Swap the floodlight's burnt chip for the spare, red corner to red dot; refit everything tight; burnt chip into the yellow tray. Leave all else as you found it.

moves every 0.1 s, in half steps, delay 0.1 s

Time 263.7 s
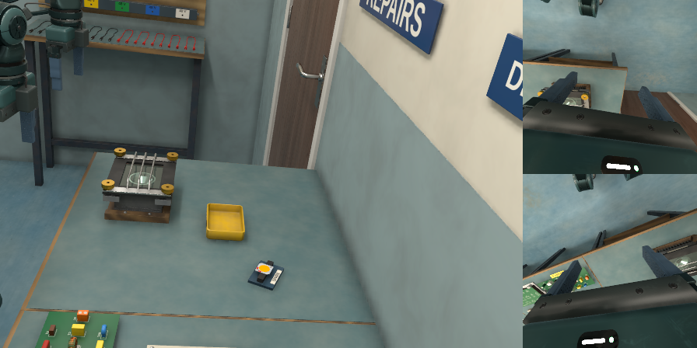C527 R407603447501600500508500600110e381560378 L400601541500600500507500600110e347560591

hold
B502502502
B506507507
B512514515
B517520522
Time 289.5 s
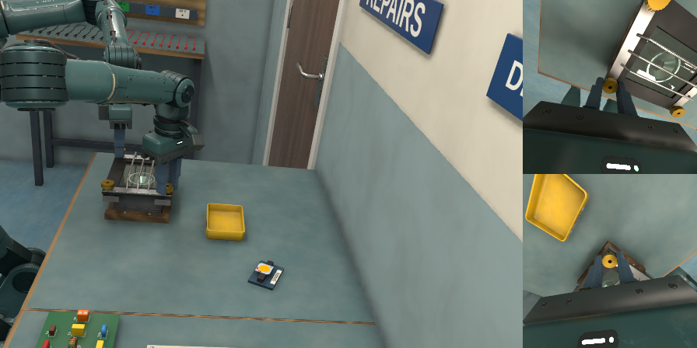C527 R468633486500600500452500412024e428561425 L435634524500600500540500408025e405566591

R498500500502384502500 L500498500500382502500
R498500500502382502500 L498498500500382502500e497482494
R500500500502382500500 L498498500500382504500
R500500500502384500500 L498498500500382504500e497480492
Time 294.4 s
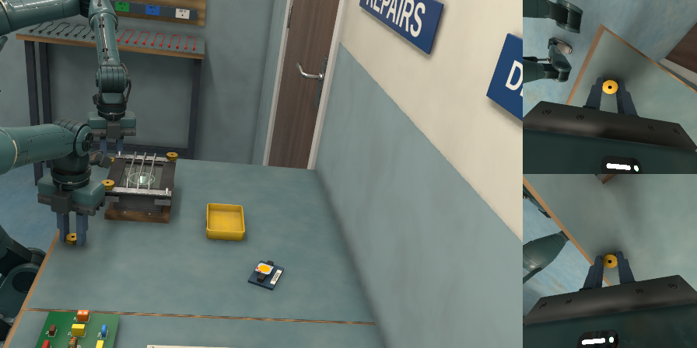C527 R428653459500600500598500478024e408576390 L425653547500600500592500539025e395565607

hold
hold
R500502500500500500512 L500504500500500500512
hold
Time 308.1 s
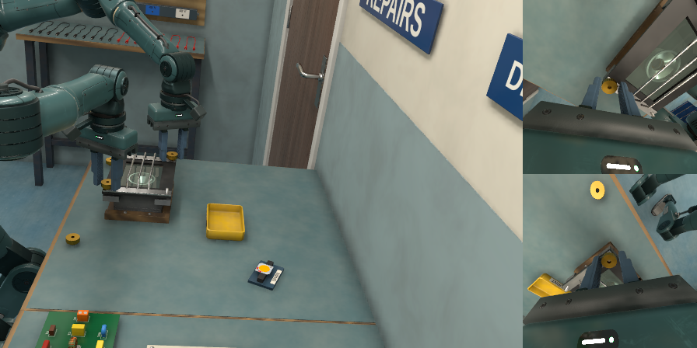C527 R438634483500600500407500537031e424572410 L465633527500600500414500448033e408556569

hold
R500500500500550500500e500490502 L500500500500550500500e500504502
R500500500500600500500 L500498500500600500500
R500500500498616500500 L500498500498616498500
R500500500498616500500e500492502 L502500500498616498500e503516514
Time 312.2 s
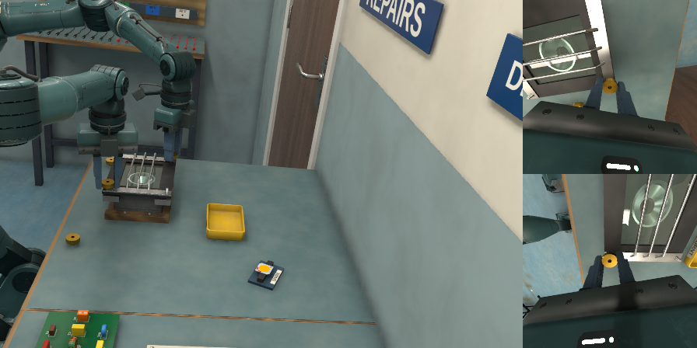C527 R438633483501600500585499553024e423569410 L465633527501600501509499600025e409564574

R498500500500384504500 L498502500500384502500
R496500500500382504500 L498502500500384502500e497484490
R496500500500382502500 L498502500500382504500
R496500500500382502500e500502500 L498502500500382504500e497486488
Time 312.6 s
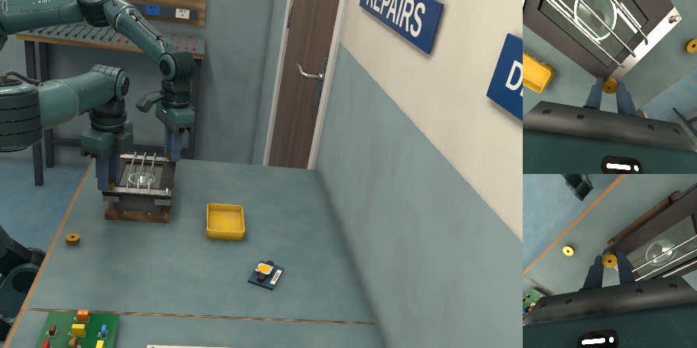C527 R438633483501600500523500597024e424570410 L465633527501600500437500577025e409561573

R496500500500384502500 L498504500500384502500
R496500500500384502500 L498504500502384502500e497484486
R498500500500382502500 L498504500502382504500
R498500498500390502510 L498504500500392504510e497486484
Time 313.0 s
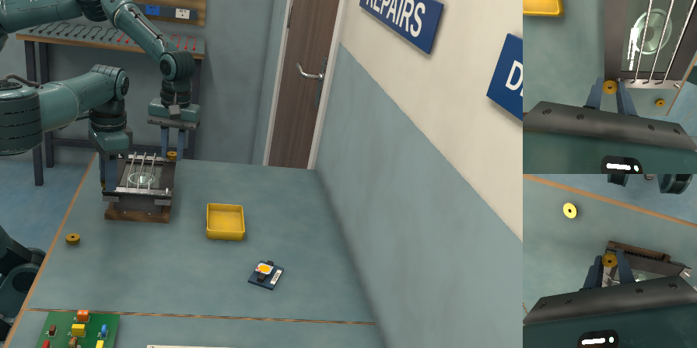C527 R438633484501600500439501579024e424571410 L465633527501600500400501499025e408558571

R498500498500432502508 L498504500500434502508
R498500500500476502500 L500500500500476502500
hold
R500500500500508500500 L500500500500508500500
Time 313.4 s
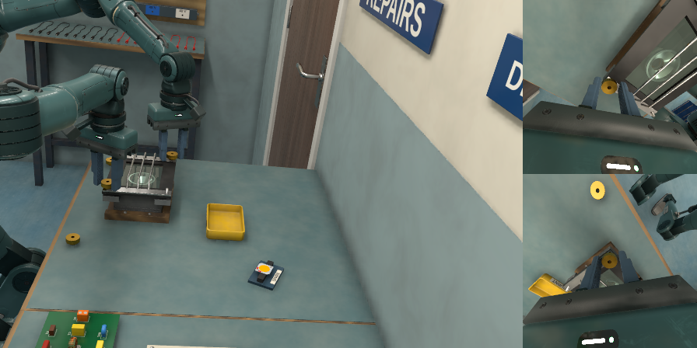C527 R438633483500600500407500537032e424572410 L465633527500600500414500449033e408556568

R500500500500550500500 L500498500500550498500
R500498500498594500500e500490502 L500498500500594498500
R500500500498614500500 L500500502500614498500
R500500500500618500500 L500500502498616498500e503512512
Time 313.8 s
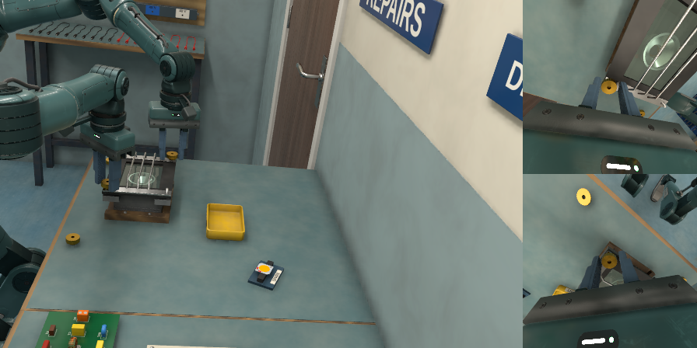C527 R438633483500600500427500568032e424571410 L465633527500600500401500484033e408558570

R500500500500618500500 L500500500500618500500
R502500500498616498500e500490502 L500498498500616498500
R502500500498618498500 L500500500498616498500
R500500500500618500500 L502500502500618498500e503516508
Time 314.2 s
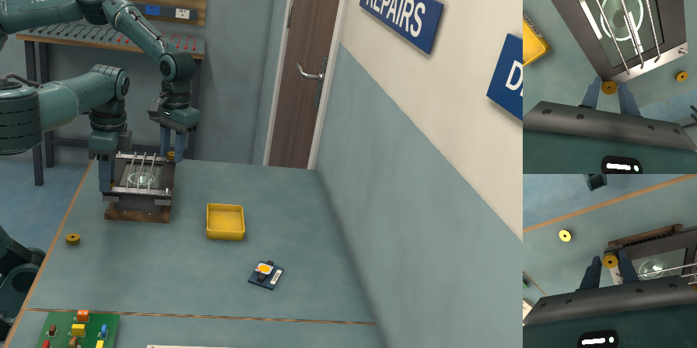C527 R438633483500600500507500600032e424570410 L465633527500600500425500566033e409561573

R498500500500616500500e498490500 L500500500500618498500
R500500500498618500500 L500498498500618498500
R500500500498616500500 L500500500500616498500e503514506
R500502500500618498500 L500502502500616500500
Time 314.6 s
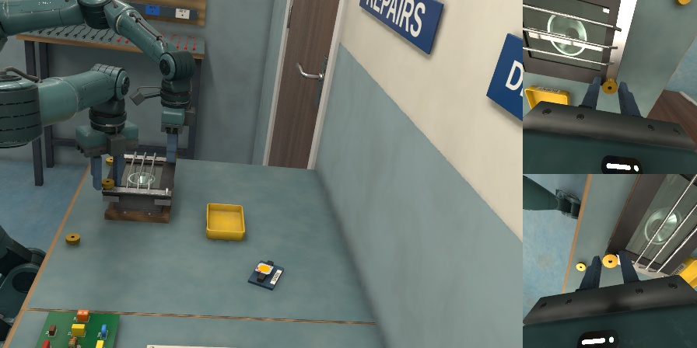C527 R438633483500600500582500557032e423568411 L465633527500600500505500600033e409565575

R500500500500618498500e498490500 L500500500500616500500e500512504
R500498500498616500500 L500500500500618498500
R500498500498616500500 L502498500500616498500e500510504
R500500500500616498500 L502500500500616498500
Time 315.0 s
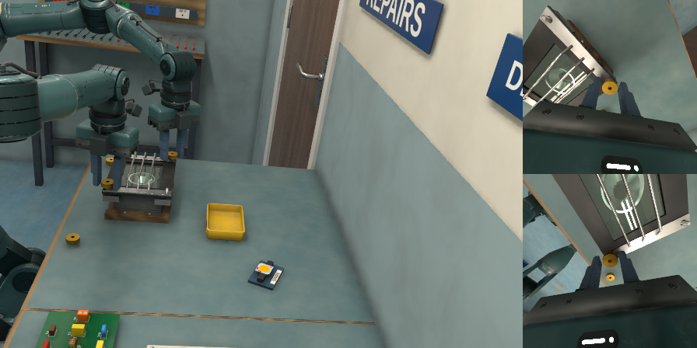C527 R438633483500600500596500471032e423566411 L465633527500600500581500559033e410568576

R500502500500616498500e498490502 L500500498498618498500e500510504
R500500500498618500500 L500500500500618498500
R500498500498618500500 L500498500500616498500
R500500500500616500500e498488502 L500500500500616498500e500508502
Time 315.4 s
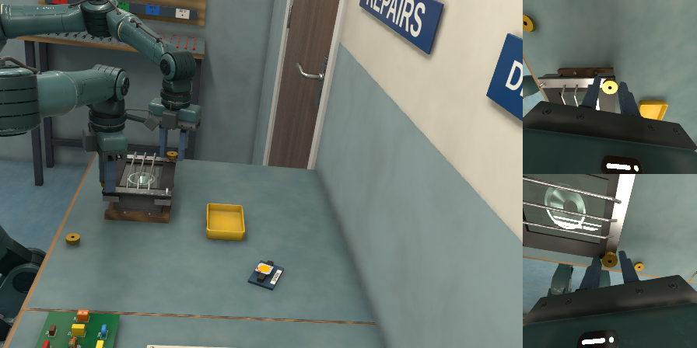C527 R438633483500600500538500407032e423565411 L465633527500600500596500473033e410570577

R500502500500616498500 L500502500500616498500
R500500500498610498485 L500500500500610498485e500506502
R500500500498568500500 L500500500500568500500
R500500500500524500500 L500500500500524500500
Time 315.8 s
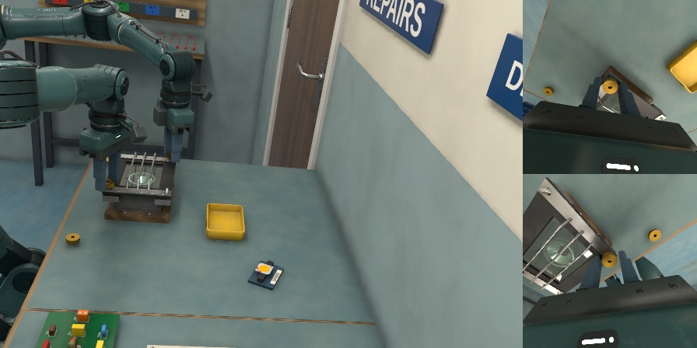C527 R438633483500600500454500411030e423562412 L465633527500600500542500409028e410572577

hold
hold
hold
R500500500500450502490 L500500502500450500490
R500500500500400502500 L500500502500400502500e498490500
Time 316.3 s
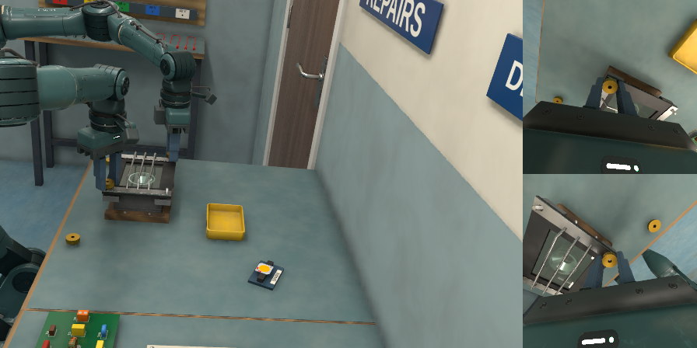C527 R438633484500600500445500417024e423562412 L465633527500600500532500405025e410572577

R500500500502384500500 L500500500500384502500
R500500500502384500500e500506496 L500500500500384502500
R500500500502384502500 L500500500500384502500e500488496
R500500500502382502500 L500500502500382504500
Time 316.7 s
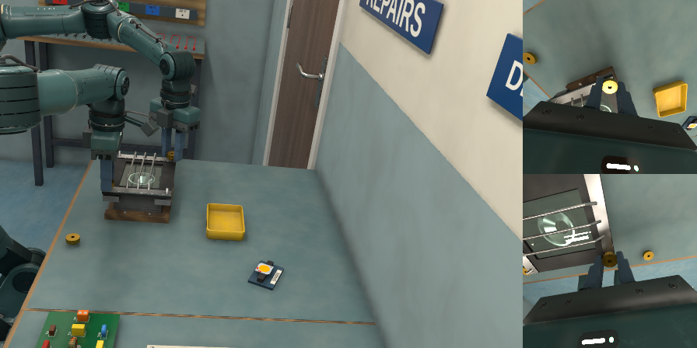C527 R438633483500600500523499403024e423564411 L465633527501600500591499459025e410571577

R500500500502382502500 L500500502500382504500e499486492
R500500500502384502500 L498500502500382504500
R498500500502384502500 L498500500500384504500
R498500500502382502500e500506496 L498500500500382504500e499490492
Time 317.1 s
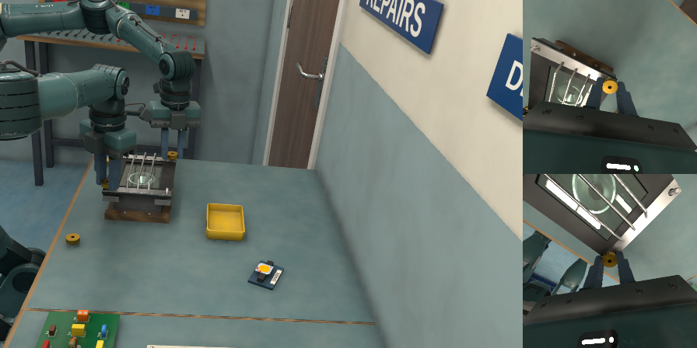C527 R438633483501600499594499467024e423567411 L465633527501600500584499555025e410567576

R498500500502382502500 L498502500500382504500
R498500502502382502500 L498502500498382504500e499486492
R498500500500382504500 L498502500498384504500
R498500500500382502500 L498502500500384502500
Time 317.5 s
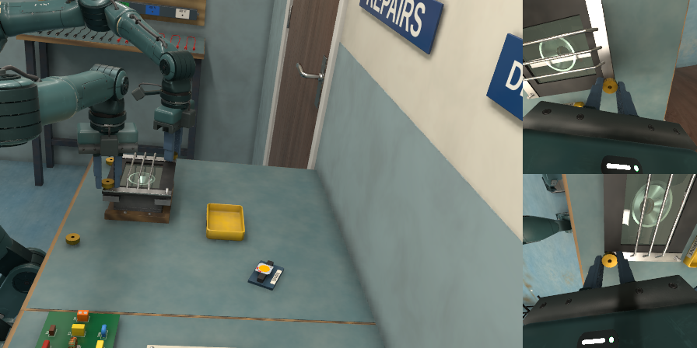C527 R438633483501600500590499543024e423568410 L465633527501600500520499598025e409565575

R498500500500382502500e500504500 L498502500500382502500e497486492
R498500500500384502500 L498502500500382502500
R498500500500384502500 L498502500500384502500e497484490
R496500500500382502500 L498502500500384504500
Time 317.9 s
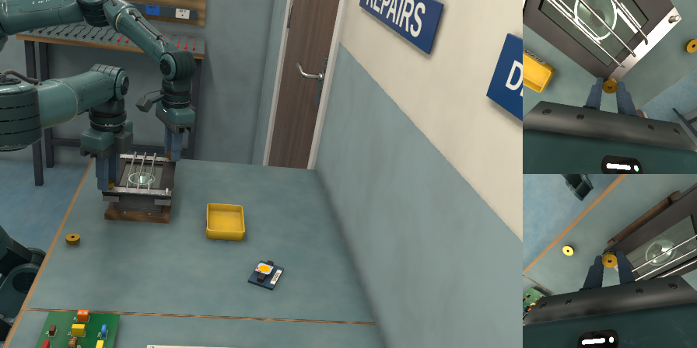C527 R438633483501600500523500597024e423570410 L465633527501600500436500577025e409562573

R496500500500382502500e502504500 L498502500500384504500e499486486
R498500500500384502500 L498504500500382502500
R498500500500384502500 L498504500502382502500
R498500500500392502500 L498502500502392502500e497484484
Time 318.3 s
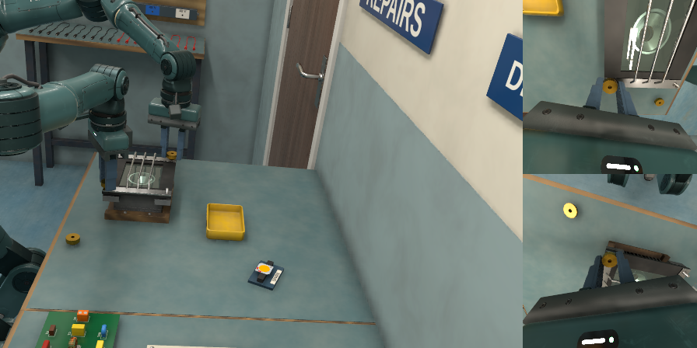C527 R438633484501600500438500579024e424571410 L465632527500600500400500498025e408558571

R498496498500432502500 L498500500500434502500
R498492498500476500500 L498496500500478502500
hold
L498496500500500500500
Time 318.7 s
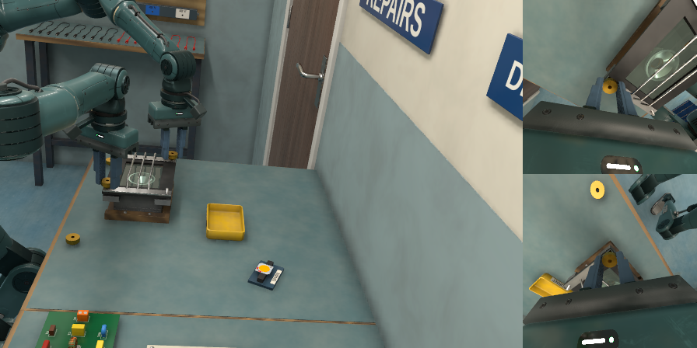C527 R438632483500600501407500537024e424572410 L465632527500600500414500449025e408556569

hold
hold
R500470500 L498474500
R500446496498506500500e494468499 L498450502500506500500
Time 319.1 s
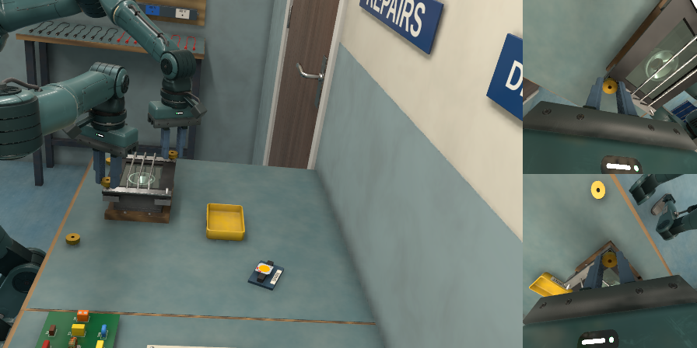C527 R438632483500600501407500537024e423572410 L465632527500600500414500448025e408556569

R495450484498534500500 L497446508500526500500
R493470468500566500500 L496460518500550500500e489482517
R492494455500590500500 L492484527500576498500e491492533
R489514447498606500500 L489504531500594498500e494506543
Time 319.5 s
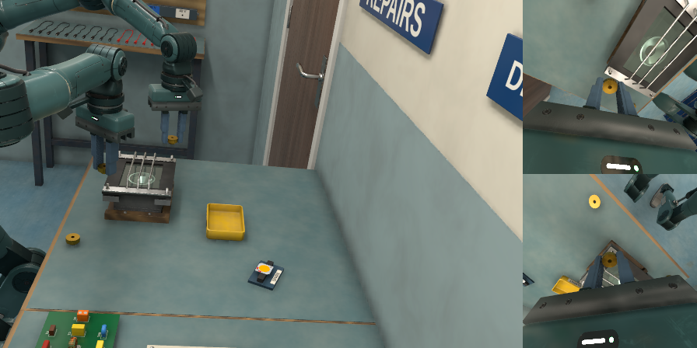C527 R437623480500600500419500559024e421567406 L464622529500600500406500466025e406552572

R487530445498612500500 L487516535500602500500e496516545
R487538443500614500500 L487520537500604500500e496518545
R487544443500614500500 L487530535500602500500e496524543
R487548445498614500500 L487542535498602498500e496528543
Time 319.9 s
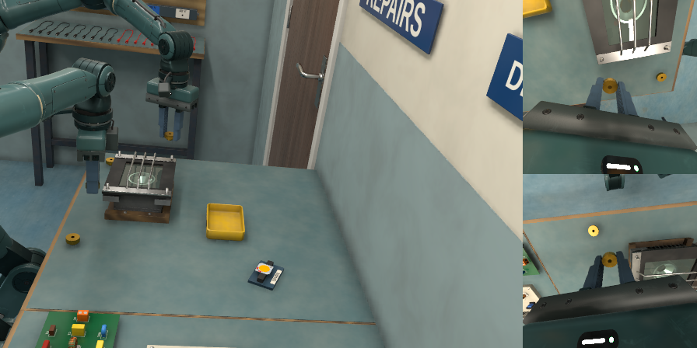C527 R435628468500600500490500599024e413569396 L461625537500600500408500540025e404554581

R487550445498612500500 L487556535498604498500e496534543
R485550445498612500500 L487566535500604498500e497540538
R487552445498614498500 L487570533500602498500e497542534
R487552445498610500500 L487568531500596500500
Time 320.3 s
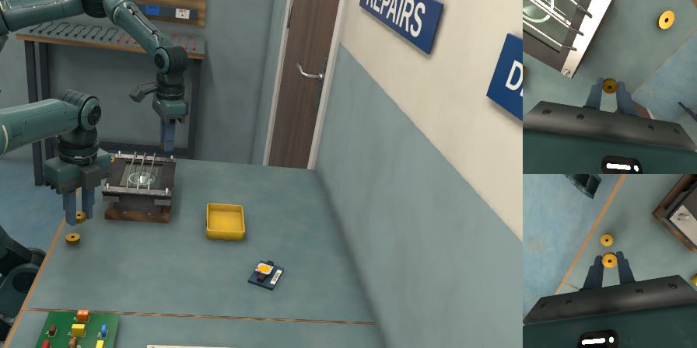C527 R432639455500600500569500572024e403575386 L458637545500600500464500593025e404562591

R490546455500590500500 L488554527500578500500
R493538468500566498500 L494538519500558498500
R495526484498536498500 L497526510500532498500
R497516494 L498518504
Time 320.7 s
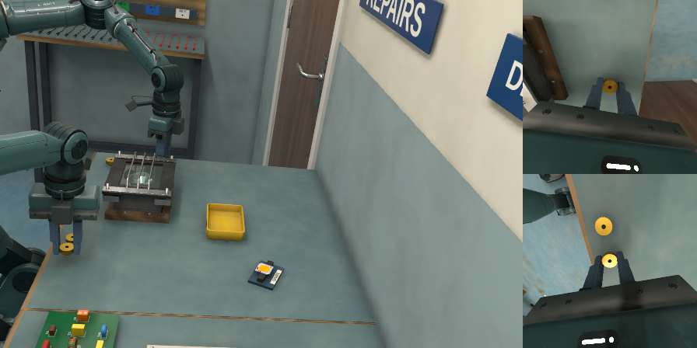C527 R430650445500600500599500512024e395580380 L456649551500600500523500597025e403570596

R500512500 L500512500
R502510500 L500510500
hold
hold
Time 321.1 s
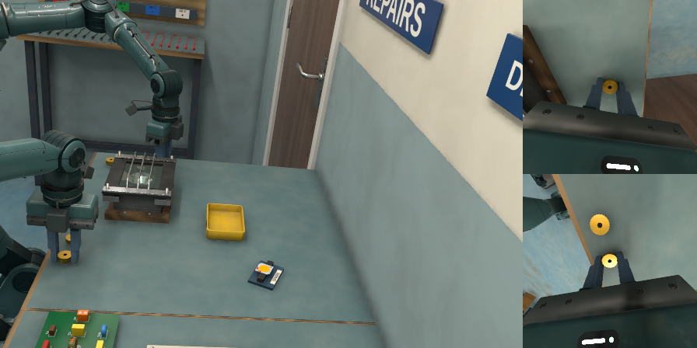C527 R429653445501600500600500507024e395581380 L456652551500600500527500596025e403572596

R500506500500500502512 L500504500500500502512
hold
L500502500500500500500
hold
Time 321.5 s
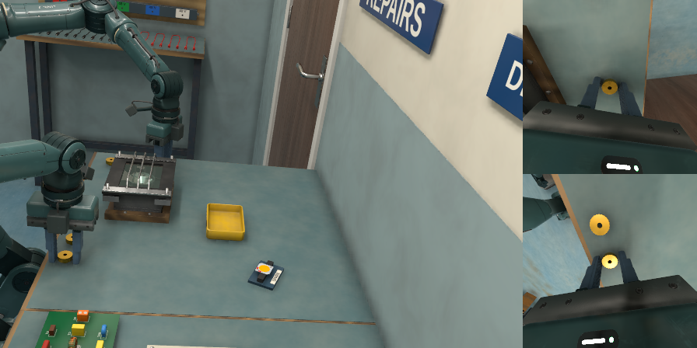C527 R429653445499600500600501507035e395581381 L456653551500600500527500596037e403572596

L500500500
hold
hold
R508482517500500500528 L500474500
R515464535 L500446502500506500500e492464503
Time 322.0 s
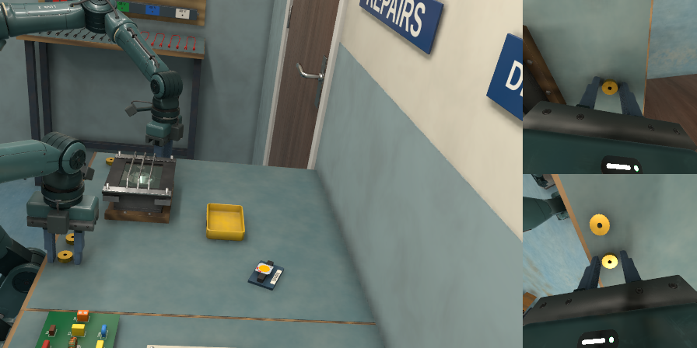C527 R429653445500600500600500507036e395581381 L456652551500600500527500596037e403572596

R516456545 L497438508500532500500
R518454549 L493444513500562500500
R521450552e545474536 L489456517500590498500
R521448556e546470540 L488468521500606498500
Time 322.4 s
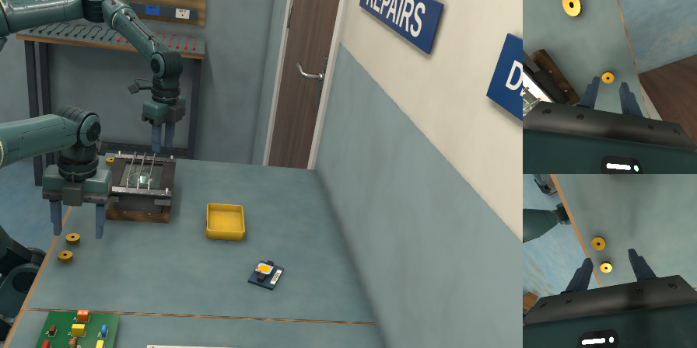C527 R433643455500600500600500507064e403577386 L455639553500600500557500582037e401566599

R521450560500498500500e546468546 L486474523500612498500
R523452560 L488476521500614498500
R523456562 L486476521502616498500e484498521
R524462566 L486476521502614500500e484494519
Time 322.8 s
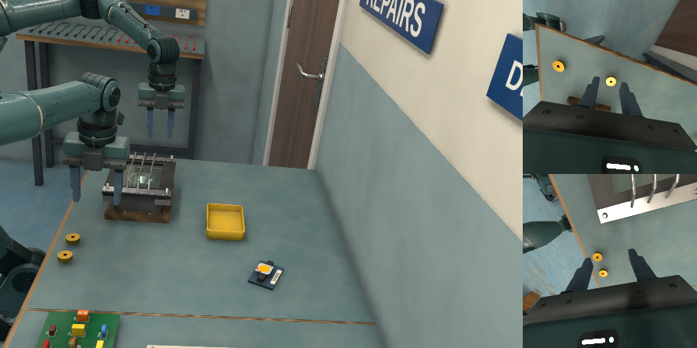C527 R438632468500600499600500508064e413571396 L452633558500600500599500510037e397566605

R526470570 L486474523500614500500e484500521
R526476572 L488476523500614498500e482498522
R526484574 L486476521500616498500e480496522
R528492574502498498500 L486474521500614498500
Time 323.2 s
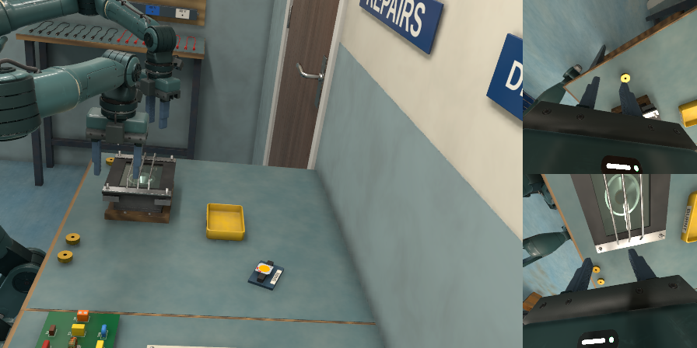C527 R445625486499600499600501508064e425565414 L448627563500600500563500423037e392565611

R526494570 L486476521502614500500
R524494564 L488476521502612500500e483502517
R521496554500500500500 L490478519500596498500e483496515
R516496547 L491484513500574500500
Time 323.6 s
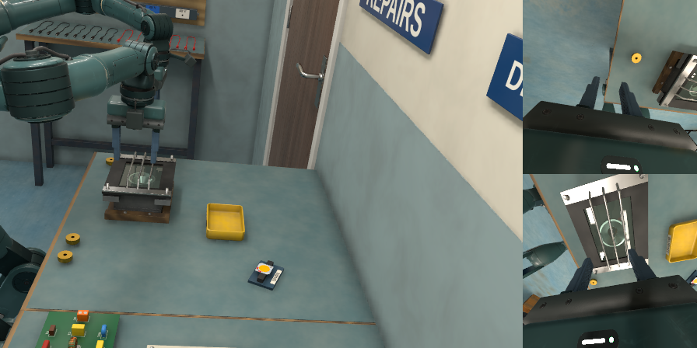C527 R450624499500600500600500509064e429565425 L445622567500600500495500400037e389565614

R510498527 L495492506500542500500
hold
hold
hold
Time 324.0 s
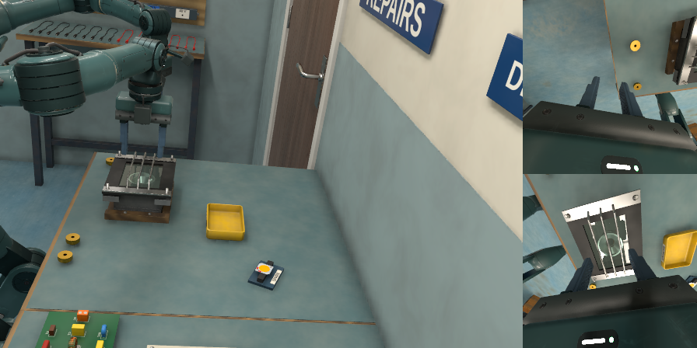C527 R451623504500600500600500509064e431564432 L444621568500600500469500405037e387565616

hold
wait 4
R500514500
R498528502500502500500
R498534502
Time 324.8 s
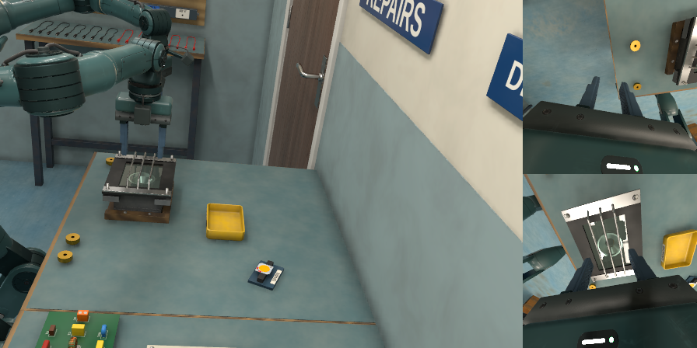C527 R451625504500600500600500508064e431566432 L444621568500600500469500405037e387565616

R500530500
R500522500
R500512500
R500504500
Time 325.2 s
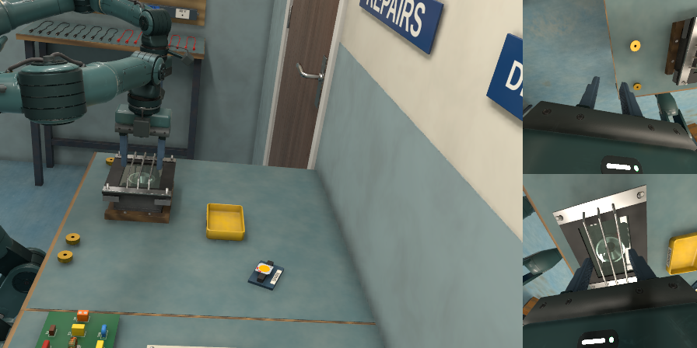C527 R451631504500600500600500508064e432568432 L444621568500600500469500405037e387565616

R500502500
R500500500500500500494
R500500500
R500500500500500500494
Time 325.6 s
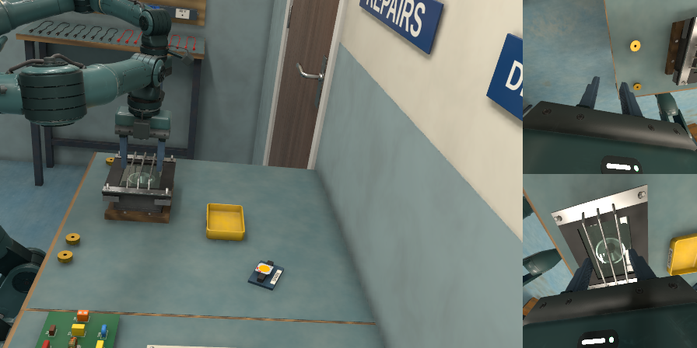C527 R451631504500600500600500508061e432568432 L444621568500600500469500405037e387565616

R500500500500500500494
R500500500500500500494
R500500500500500500494
R500500500500500500494
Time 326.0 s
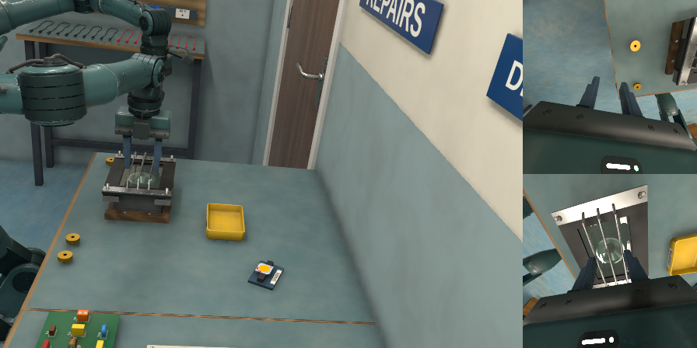C527 R451631504500600500600500508049e432568432 L444621568500600500469500405037e387565616

hold
R500500500500500500494
R500500500500500500494
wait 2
R500474500
R502450496
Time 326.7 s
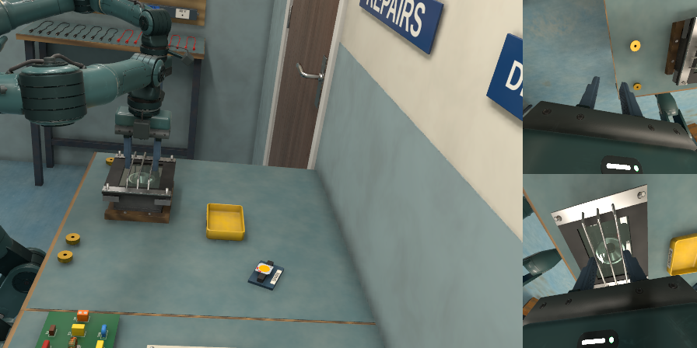C527 R451631504500600500600500508047e432568432 L444621568500600500469500405037e387565616

R504446472
R505460441
R510482411e473492424
R513502393e466506411
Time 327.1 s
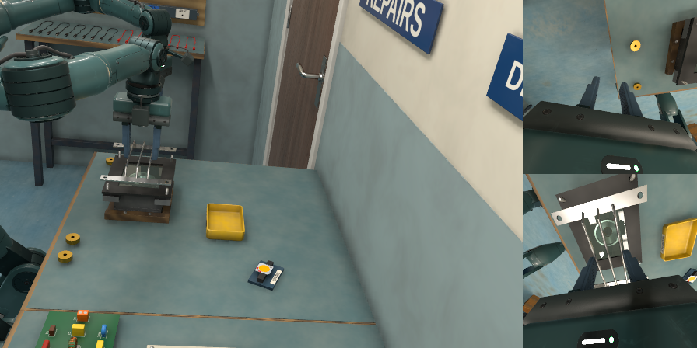C527 R453621492500600500600500508047e427564421 L444621568500600500469500405037e387565616

R512512385e458514403
R512516383e452514410
R512520385
R511532393
